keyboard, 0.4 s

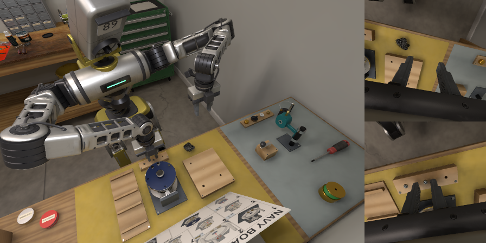R -156 649 381, 0 100 0, 90 0 43, 21. L 61 506 507, 0 100 1, 90 -1 43, 46. Base. Camera 692, -3 75 66, 100 5 0

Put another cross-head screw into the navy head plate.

R> f12
